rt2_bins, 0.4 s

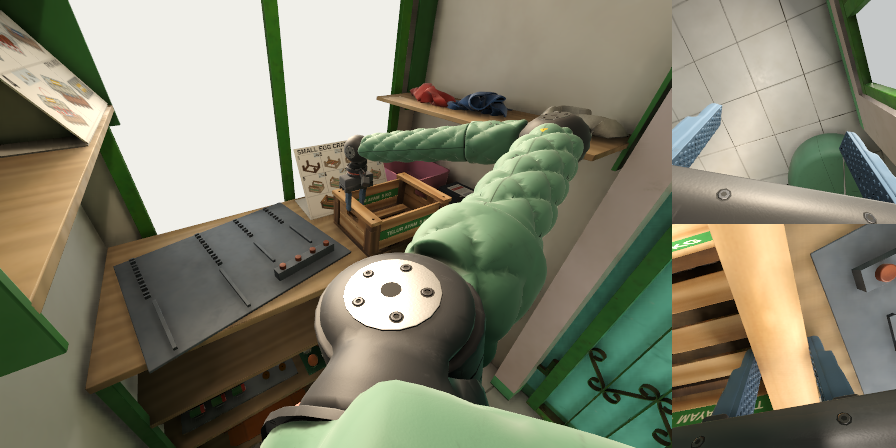R 288 -938 147, 0 0 -100, 68 73 0, 43. L 457 466 51, 6 16 -98, 25 -96 -15, 110. Base. Head -72 34. Camera 81 -86 661, 26 -78 -56, -95 -31 0

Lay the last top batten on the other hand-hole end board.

0 128 129 127 128 128 128 178 128 128 128 128 128 128 0 128 128 128 128 128
